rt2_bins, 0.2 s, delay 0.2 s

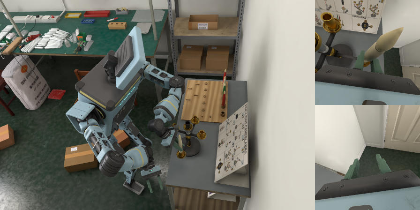R 488 -316 61, 61 -58 -54, -69 -72 -1, 50. L 539 -85 201, 63 10 -77, 16 -99 0, 18. Base. Camera 950 -772 1445, -41 54 -73, 86 49 -12

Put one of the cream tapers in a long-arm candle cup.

0 128 128 128 128 128 128 139 128 128 124 128 128 128 226 128 128 128
